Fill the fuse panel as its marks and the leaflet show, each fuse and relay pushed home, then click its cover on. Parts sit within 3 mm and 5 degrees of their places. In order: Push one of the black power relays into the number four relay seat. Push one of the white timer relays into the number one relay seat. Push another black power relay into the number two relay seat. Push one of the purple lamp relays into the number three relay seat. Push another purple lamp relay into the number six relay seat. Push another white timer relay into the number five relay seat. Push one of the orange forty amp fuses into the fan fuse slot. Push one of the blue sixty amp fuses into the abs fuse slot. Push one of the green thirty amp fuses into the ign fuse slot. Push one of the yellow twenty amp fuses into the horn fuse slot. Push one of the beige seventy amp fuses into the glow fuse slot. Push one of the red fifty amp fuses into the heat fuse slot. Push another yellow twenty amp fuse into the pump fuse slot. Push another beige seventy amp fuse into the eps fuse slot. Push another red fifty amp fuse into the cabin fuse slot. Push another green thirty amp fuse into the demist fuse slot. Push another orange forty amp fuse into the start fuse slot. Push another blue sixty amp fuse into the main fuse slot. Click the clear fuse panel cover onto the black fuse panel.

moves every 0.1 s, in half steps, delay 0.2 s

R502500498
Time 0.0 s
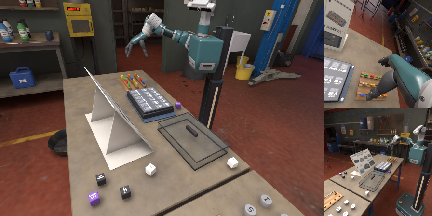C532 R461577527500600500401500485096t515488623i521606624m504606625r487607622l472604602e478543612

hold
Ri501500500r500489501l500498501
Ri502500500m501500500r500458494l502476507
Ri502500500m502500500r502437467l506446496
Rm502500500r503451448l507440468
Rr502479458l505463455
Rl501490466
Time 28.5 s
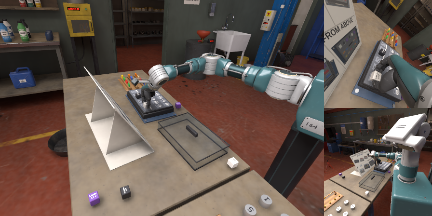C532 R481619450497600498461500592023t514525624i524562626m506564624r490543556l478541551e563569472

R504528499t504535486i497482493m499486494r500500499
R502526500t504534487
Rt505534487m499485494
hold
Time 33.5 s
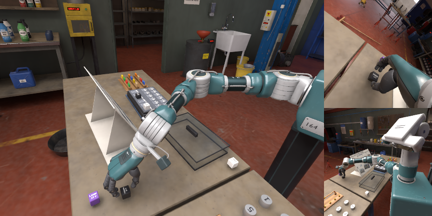C532 R473628332500600500409501458036t515521624i524572626m506572625r490540566l478539559e538573415

Rt500504500i500493500m500495500
Rt500504500i500493500m500495500
Rt500499500i500498499m500495500
Rm500495500
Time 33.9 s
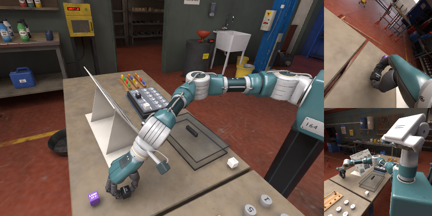C532 R473630333500600500409500458026t515524625i524564626m506566625r490540566l478539559e538574415

Rt501506499i499495499m500499499
Rt501514497i499493498m500498498r500500498l501500498
R502496500t501518496i499491498m500496498r500500497
R502484500m499494498l501500497
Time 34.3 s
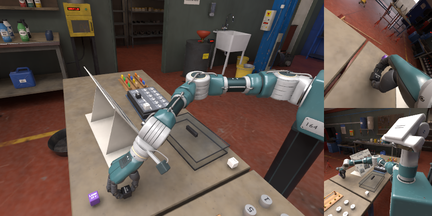C532 R473630333500600500409500459024t515524624i524563626m507564625r490540566l479539559e538574415

R504466499i498491498r500500497
R504442499i498490497r500500497l500500498
R507424503t502515496r500500497l500500498e499468504
R520416515
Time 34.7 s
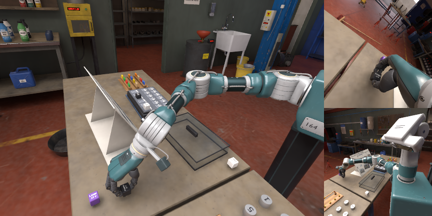C532 R473623333500600500409500459023t514525624i524563626m506564625r490540562l479540556e538572415

R537422533r500500497l500501498
R558450554
R573480568500500500500r500501498l500501498
R580496575
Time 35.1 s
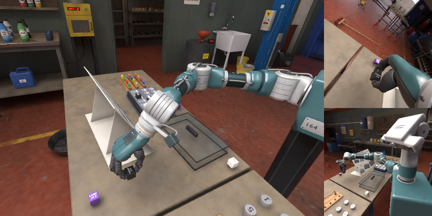C532 R480608339500600500409500459023t514525624i524563626m506564625r491540559l479540553e539566425

R580500575
R574500580r499501499l500501499
R567500585500498498500
R552500594
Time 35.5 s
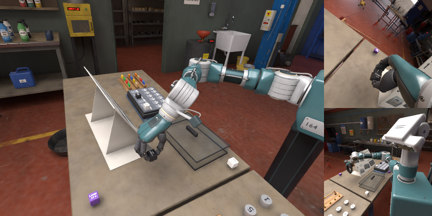C532 R496608356499600500409499459023t514525624i524563626m506564625r490541557l478541552e545567446

R539500599m500495498r500501499l500500499
R521500604
R505498606
R489498605500498500500
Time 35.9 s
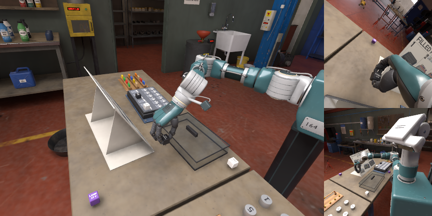C532 R504608377499600499409499458023t514525624i524563626m506564625r490542556l478542551e557568465

R478498602
R470500601
R466498600
R464498600500498500500
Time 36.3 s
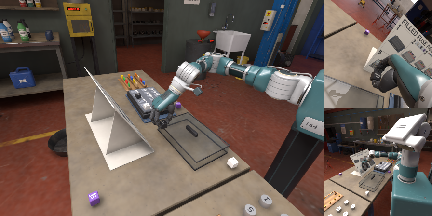C532 R499608403500600499410499457023t514525624i524563626m506564625r490542556l478542551e570568478

R462498600
R462498600
R464498598
R464498598
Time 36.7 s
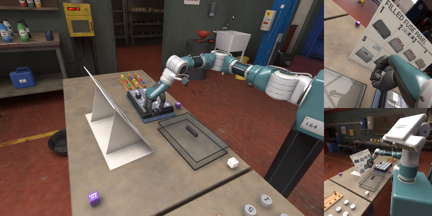C532 R491608422500600499410500456023t514525624i524563626m506564625r490542556l478542551e578567484

R464498600
R462498598
R463500596500498502500
R470510585
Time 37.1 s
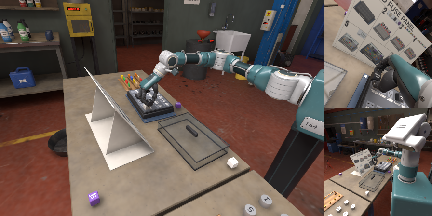C532 R483608444500600499410499456023t514525624i524563626m506564625r490542556l478542551e581567485

R476520568
R485528538
R496530515
R502520502
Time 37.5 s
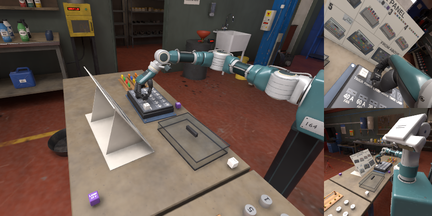C532 R477612459499600499411499455023t514525624i524563626m506564625r490542556l478542551e579568484

hold
Re491534495
R502498500t503515496i498489496r500501500
hold
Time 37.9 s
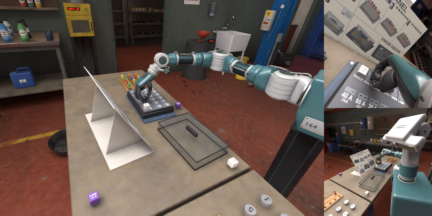C532 R477615459499600499411499455023t514525624i524563626m506564625r490542556l478542551e579571484

hold
hold
hold
R501498496
hold
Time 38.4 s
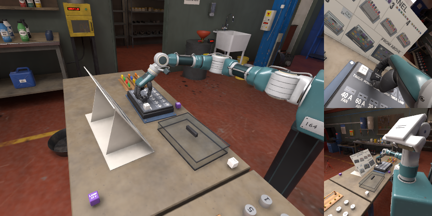C532 R477615459499600499411499455023t515525624i523562625m506564625r490543556l478542551e579572484

hold
hold
R502502498498502500500
R499508496498506498500
R499510496498508498500
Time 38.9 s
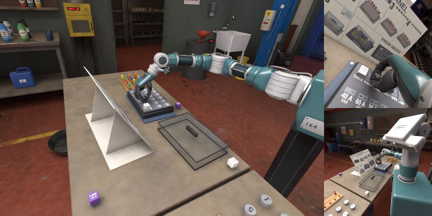C532 R477616459499600499410499456023t515525624i523562625m506564625r490543556l478542551e579572484

R501508496498506500500
R504506497
R502506500
R502508500
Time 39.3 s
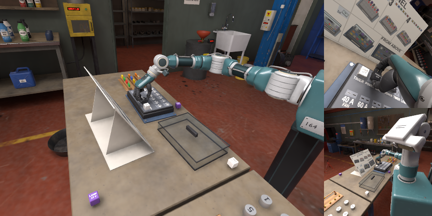C532 R476618458500600497409499459023t515525624i523562625m506564625r490543556l478542551e579572484

R502508498
hold
Rt502515497m500497499
R502504500
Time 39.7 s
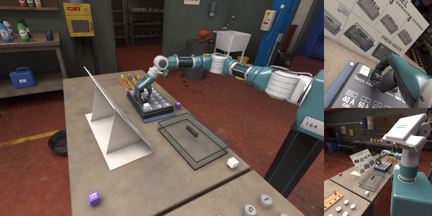C532 R476619458499600497409498459023t515525624i523562625m506564625r490543556l478542551e579572484

hold
Rt503520495i499488496m500495498
R502508498t504530490i498483494m500490496l501500501
R502514498t505535487i497481492m499488495
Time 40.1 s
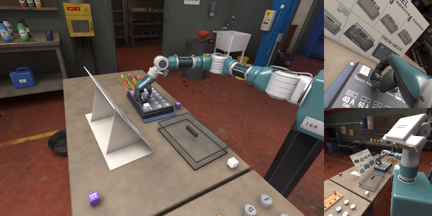C532 R476619458499600497409498459023t514525624i524562625m506564625r490543556l478542551e579572484

R502524498m499488495
R502530500500500500500i496480492
hold
R502520500t504534487i498482494m500486494
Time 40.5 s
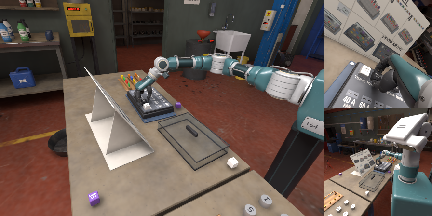C532 R476621458499600497409498460022t514525624i523562625m506563624r490543556l479542551e579572484

hold
hold
R502510498t502518495i498491497m499493497
R502502498t499500500i499500500m499500500
R502500498t499499500i499501500m499501500
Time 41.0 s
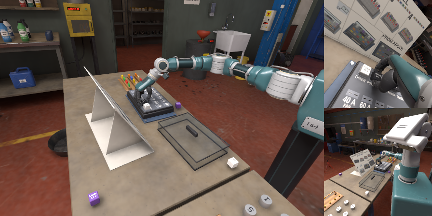C532 R476621458499600496408498460022t515525624i524562626m507563624r490543556l479542551e579572484

Rt500499500i499502500m500502500
Rt500499500i499502500m500502500
R504496497t500499500i500503500m500503500
R504482497t500494500i500510500m500508501r500498503l500499501
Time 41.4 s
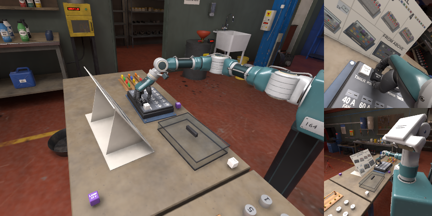C532 R476621458500600497409498460028t514522624i523564626m506565624r490543556l479542551e579572484

R504468497500502500500t501492500i501512500m500511501r500499503l501497503
R512458500500510500500t501495500r500498506l500498505
R523456503500520500500t501499500r500499505
R533470507500528500500r500500504e529500516
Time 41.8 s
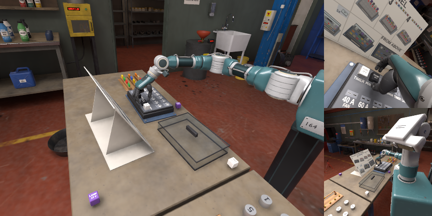C532 R477616458499600497407498462045t515516624i523576626m506576625r490541560l479539554e580571485

R538488509502534500500r500500502l500500502e535504517
R538498509502536500500r500500502e537500517
R540500508500536500500l500500502e533490515
R540502508500536500500e532488514
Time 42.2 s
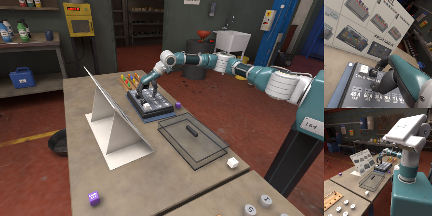C532 R485612461499600498401498489046t515516624i524577626m506577626r490541565l478539558e588571489

R540500508500538500500r500499501l501500501e525494508
R540500508500538498500l501500501e523496509
R538502509500536498500e521498505
R538502509502536500500
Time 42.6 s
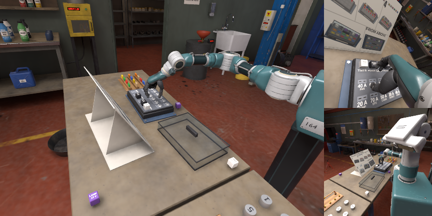C532 R493612463498600498401498514046t515516624i524577626m506577626r490540566l479539559e595569492

R540500508502536500500
R540500508500536498500
R538502509500538498500
R537502507502538498500
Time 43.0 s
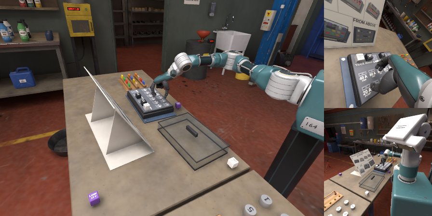C532 R501613465498600499408499540046t515516624i524577626m506577626r490540566l479539560e600568493

R537502507502536498500
R538502509500536498500
R538500509500536500500e504504501
R540500508502536500500
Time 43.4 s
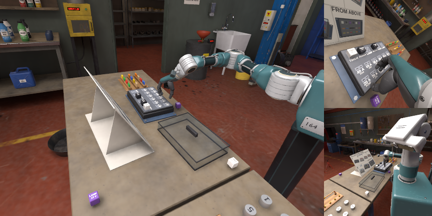C532 R510613468498600499426499567046t515516624i524577626m506577626r490540566l479539560e602567494

R538502509502538498500
R538502509500538498500
R537502507500536498500
R540502508502536498500
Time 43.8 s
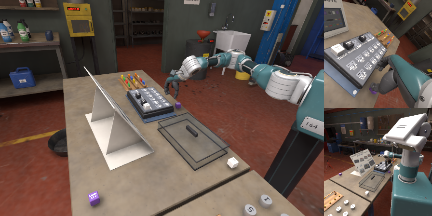C532 R517614470498600500444499583046t515516624i524577626m506577626r490540566l479539560e603567494

R538506509502536498500
R533520507500532498500
R527534504500526498500e496486499
R516538502500514498500e493482497
